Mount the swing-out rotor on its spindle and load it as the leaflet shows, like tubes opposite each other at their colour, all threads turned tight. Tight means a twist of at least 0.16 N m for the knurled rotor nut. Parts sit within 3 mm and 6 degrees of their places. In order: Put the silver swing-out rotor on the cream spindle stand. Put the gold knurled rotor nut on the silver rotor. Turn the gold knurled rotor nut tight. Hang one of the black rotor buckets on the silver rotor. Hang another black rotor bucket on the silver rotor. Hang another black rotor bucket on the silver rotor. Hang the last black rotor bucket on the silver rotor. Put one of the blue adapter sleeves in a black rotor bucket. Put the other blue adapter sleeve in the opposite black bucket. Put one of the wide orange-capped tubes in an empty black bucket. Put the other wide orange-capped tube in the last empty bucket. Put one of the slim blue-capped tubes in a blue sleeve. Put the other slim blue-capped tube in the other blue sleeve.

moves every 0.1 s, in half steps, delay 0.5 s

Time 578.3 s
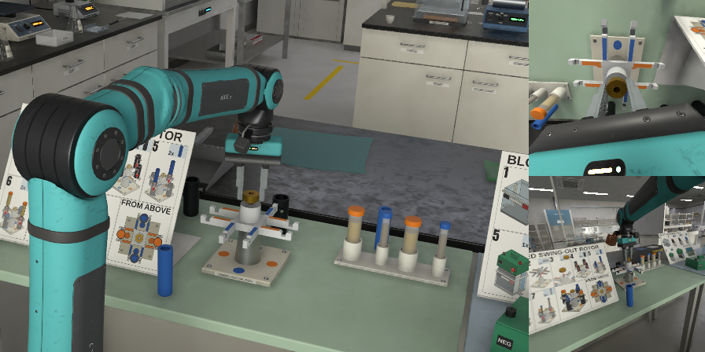C522 R502652598500600499400500504033

R496498498500644500500
R496498499500644500500
R498498498500644500500
R498498498500642500500
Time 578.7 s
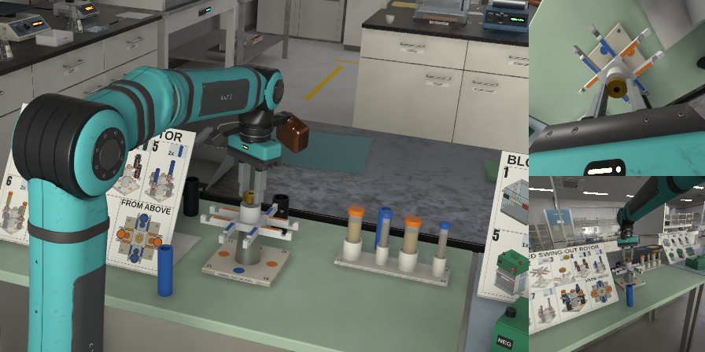C522 R502652598499600500438500579033

R497498499500642500500
R497498499500642500500
R497498500500644500500
R497498500500638500500
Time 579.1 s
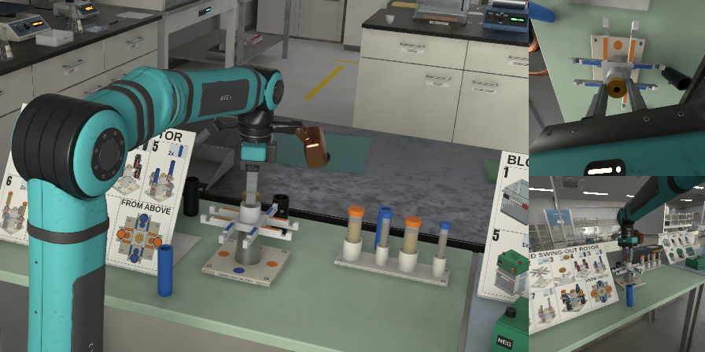C522 R502652598499600500511500599033

R498498499500606500500
R498498499500570500500
hold
R498498500500516500500
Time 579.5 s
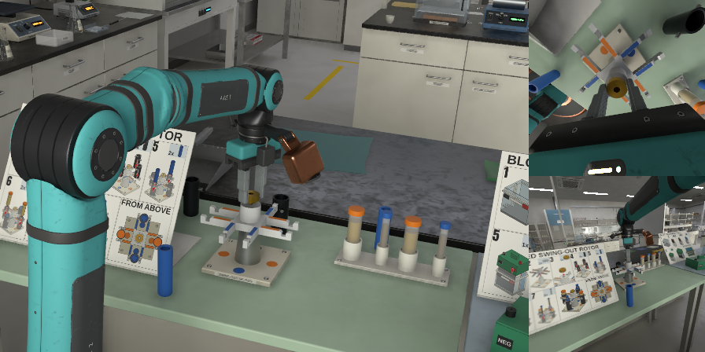C522 R502652598500600501577500563033

hold
hold
hold
hold
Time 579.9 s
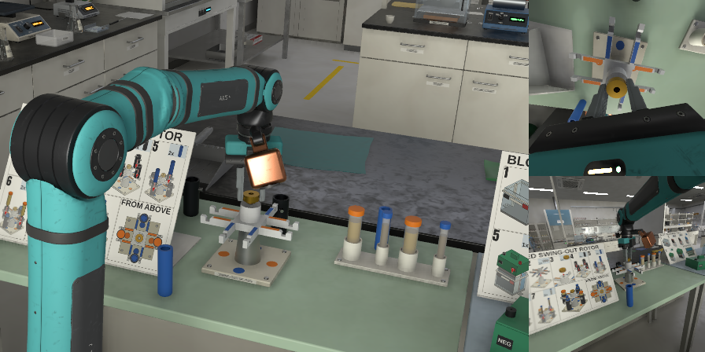C522 R502652598500600501600500506033

R498498500500456500510
R498498500500412500500
R498498500500376500500
R498496498500364500500
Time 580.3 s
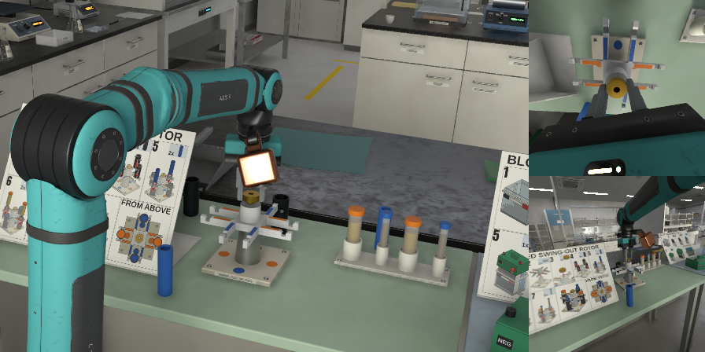C522 R502652598500600500600500499033

R499496497500360500500
R498496496500358500500
R497498497501356498500
R498498497502356499500
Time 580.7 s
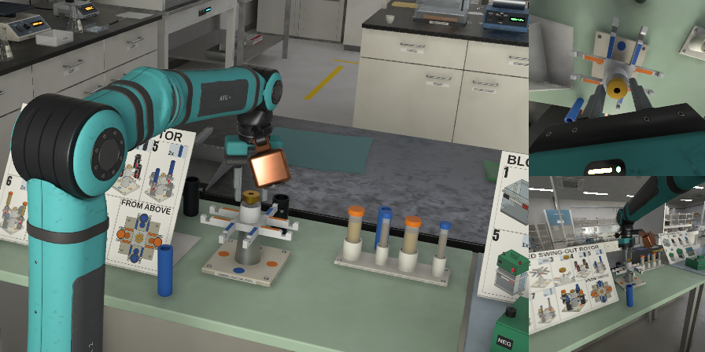C522 R502653598500600500597500524043

R498498496502358499500
R499496498500358500500
R500496498500358500500
R498496498500356500500
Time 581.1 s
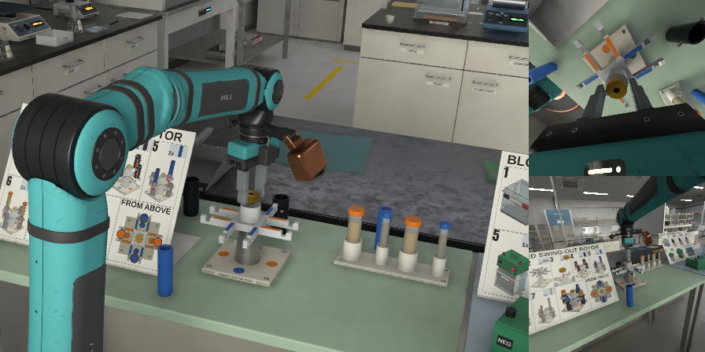C522 R502652598499600500554500584043

R499498497502356501500
R497498496502358501500
R498498499502358501500
R499498498500358500500
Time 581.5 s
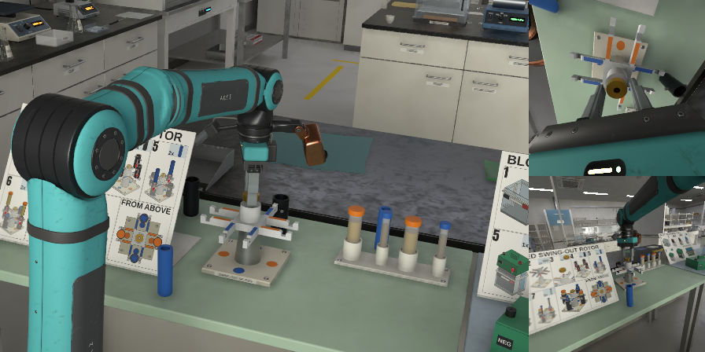C522 R502652598500600500479500598043

R499498498500356500500
R498496499500362500500
R498496498500394500500
R498496498500438500484
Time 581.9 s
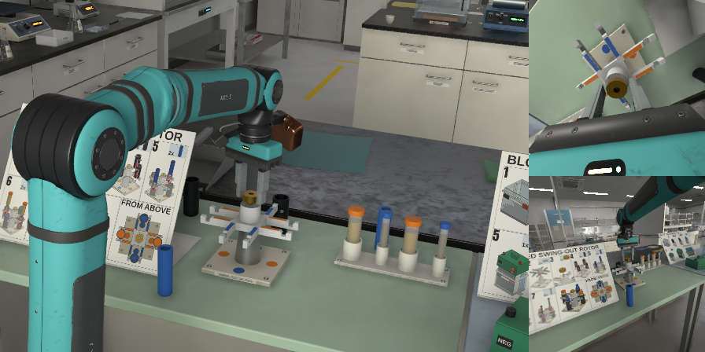C522 R502652598500600500422500563043

R499498498500508500500
R499498497502570501500
R499498497502614501500
R498498498500634500492
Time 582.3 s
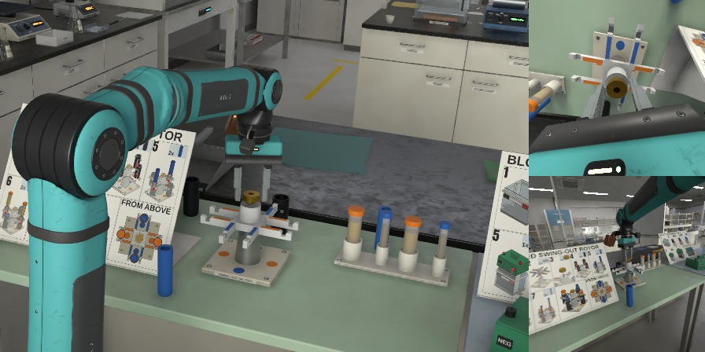C522 R502653598500600499400500491043

R498498498500640500500
R498498498500642500500
R497498499500642500504
R497498499500642500500
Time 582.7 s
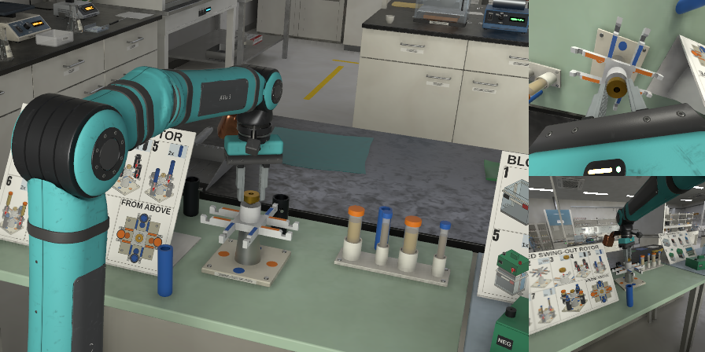C522 R502652598500600500401500486033

R497498497500642500500
R497498498500644500500
R496498498500644500500
R498498499500644500500
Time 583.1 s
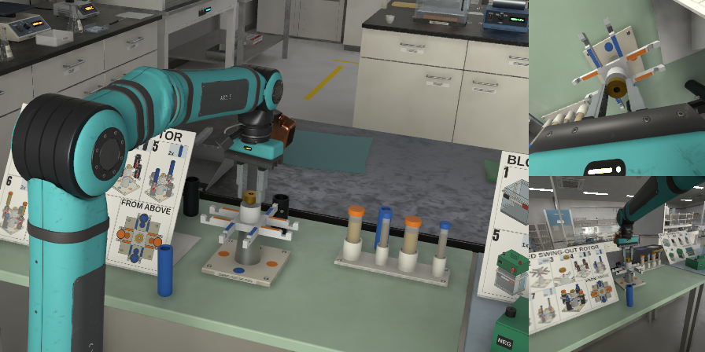C522 R502652598500600500418500558032

R498498498500642500500
R498498498500642500500
R497498499500642500500
R497498499500644500500
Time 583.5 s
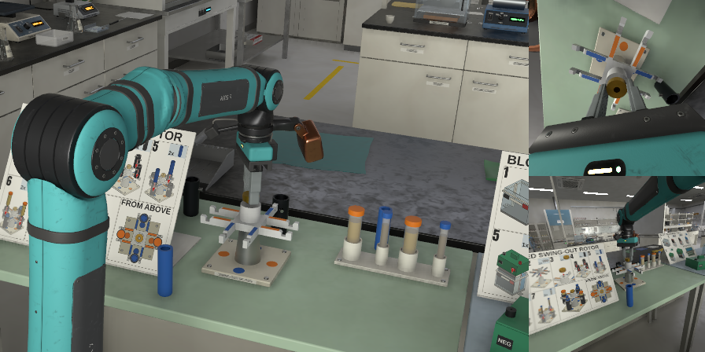C522 R502652598500600500472500596033

R497498500500644500500
R498498499500638500500
R498498499500606500500
R498498499500562500511
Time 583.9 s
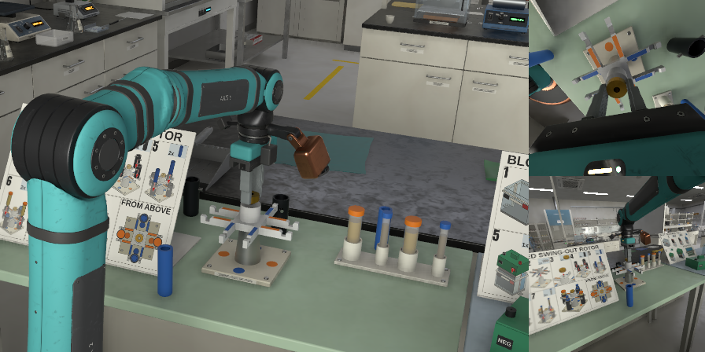C522 R502653598500600500556500583033

R498498500500492500500
R498498498500430500500
R498498498500386500500
R498496498500366500500
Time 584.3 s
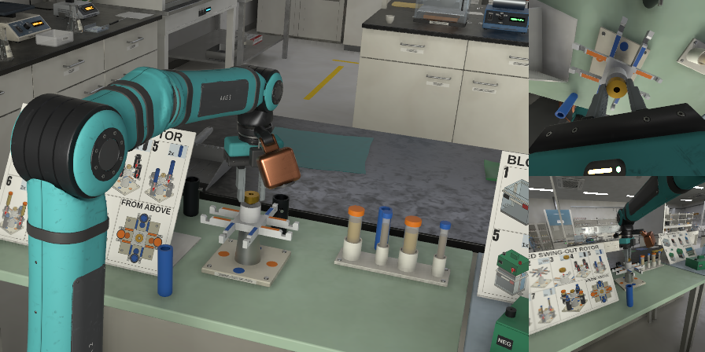C522 R502653598500600500598500521033

R499496497500360500500
R498496499501358498500
R497498497501358498500
R498498497502358499500
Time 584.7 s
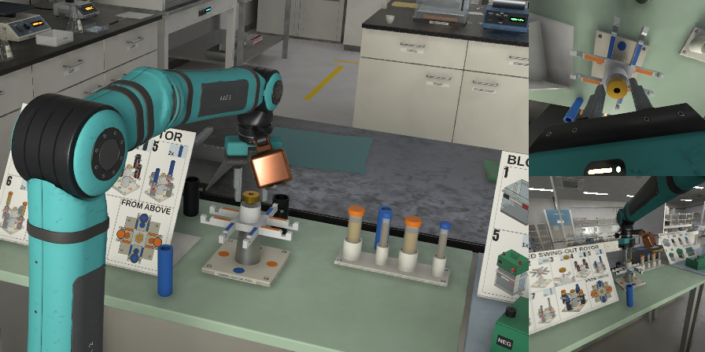C522 R502653598500600500597500525044

R498498496500358500500
R499498498500356500500
R498498498500356500500
R498496498502356500500
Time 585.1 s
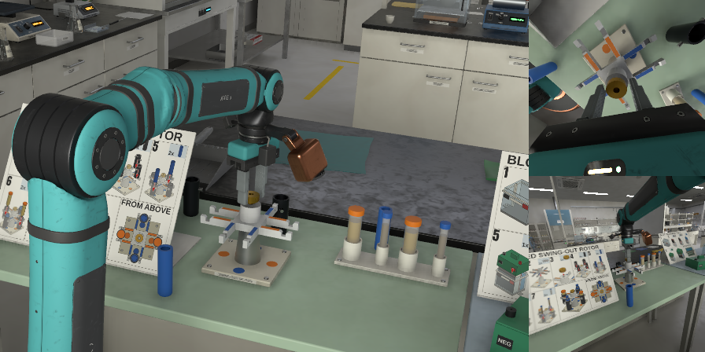C522 R502653598500600500554500584044

R499496497502358501500
R499496497502358501500
R498498499500358500500
R499498498500358500500
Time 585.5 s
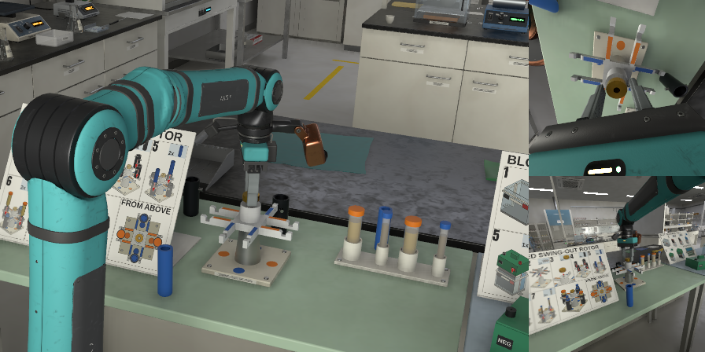C522 R502653598500600500489500599044

R497498499500358500500
R497496497501362502500
R498496498500392502500
R498496498500430502500
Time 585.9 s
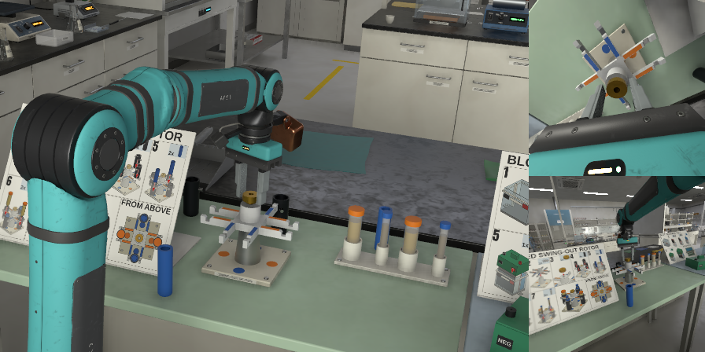C522 R502653598500600500417500555044

R499498498500464500500
R499498497
R499498497
hold
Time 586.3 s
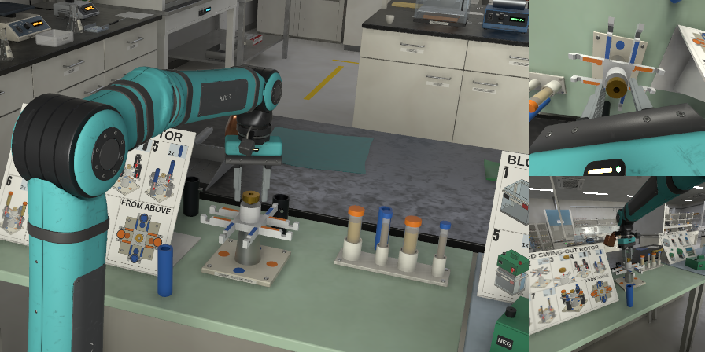C522 R502653598500600500402500482044

hold
hold
R499498497500544500483
R499498497500586500500
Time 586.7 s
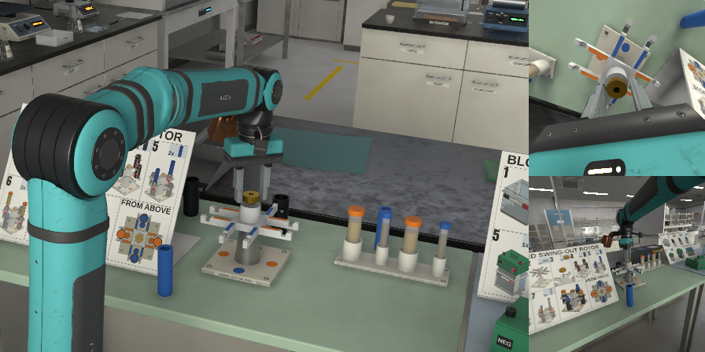C522 R502653598500600500408500461044

R499498497500622500500
R499498498500636500500
R498498498500642500500
R498498498500644500492
R497498499500644500500
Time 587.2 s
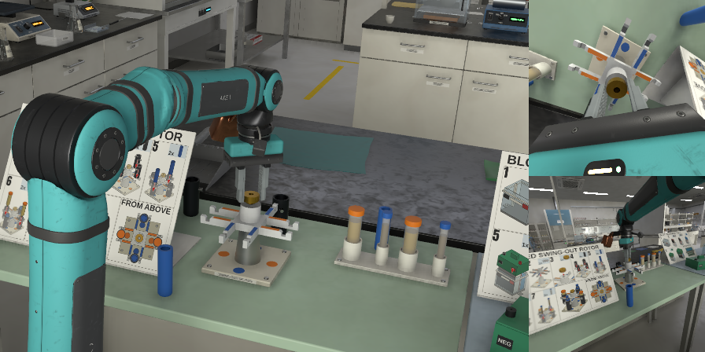C522 R502653598500600499405500470034

R497498499500642500500
R499498498500642500500
R498498499500642500500
R498498499500644500500
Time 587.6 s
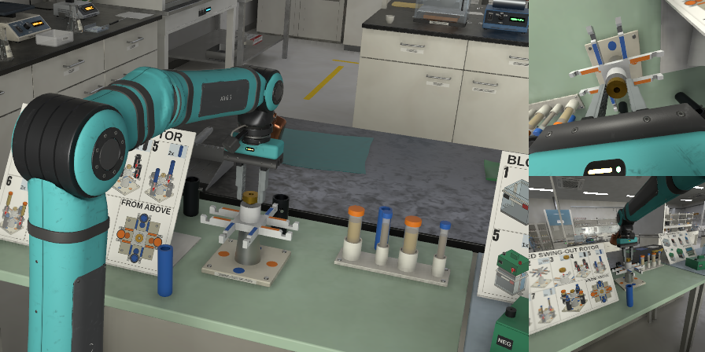C522 R502653598500600500405500531033

R498498499500644500500
R498498498500644500500
R498498498500642500500
R497498499500642500500
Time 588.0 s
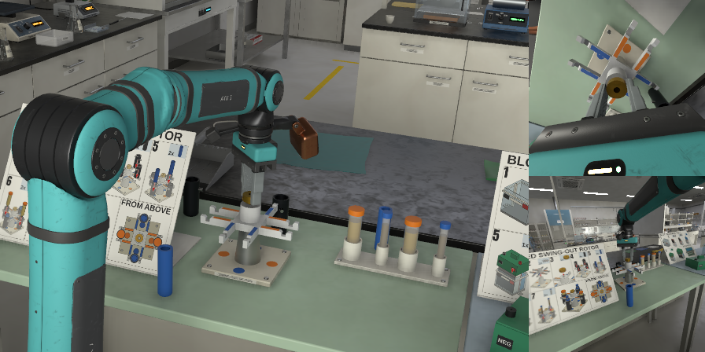C522 R502653598499600500454500589033

R497498499500642500500
R499498498500644500500
R498498499500638500500
R498498499500606500500
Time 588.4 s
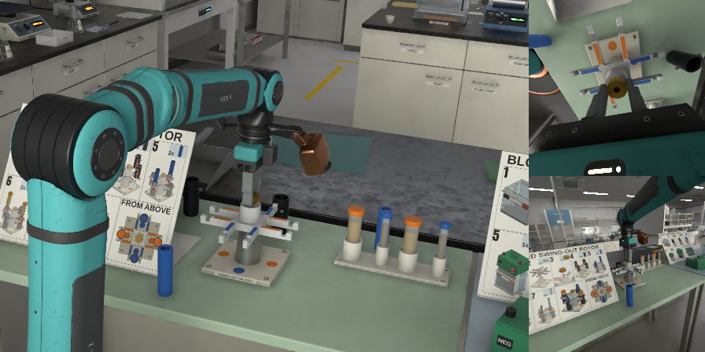C522 R502653598500600501539500592033

R498498499500562500510
R498498500500492500500
R498498498500430500500
R498496498500386500500
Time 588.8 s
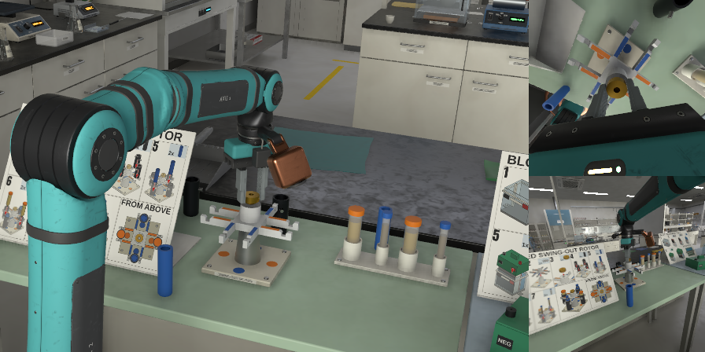C522 R502653598500600501588500547033

R498496498500368500500
R499496497500360500500
R499498497500358500500
R497498497501356498500
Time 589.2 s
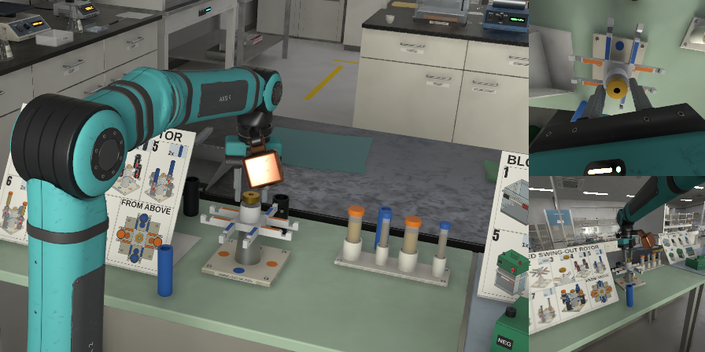C522 R502653598500600500600500507043

R498498497502358499500
R496496497502358499500
R499496498500358500500
R498496498500356500500
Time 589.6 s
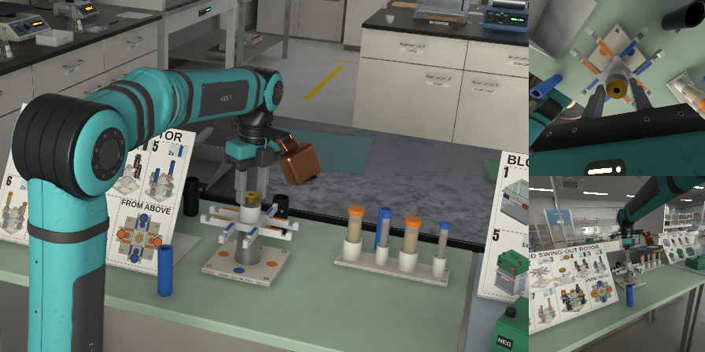C522 R502653598500600500576500565043

R498498498500356500500
R499498497502356501500
R499498497502358501500
R498496499502358501500
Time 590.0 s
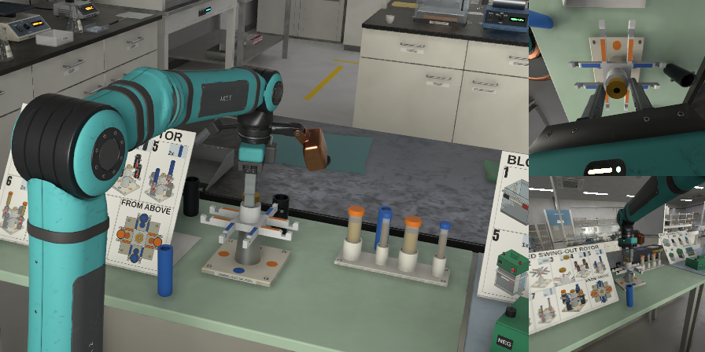C522 R502653598500600500499500600043

R499496498500358500500
R499496498500358500500
R499498496500364500500
R498498498500394500500
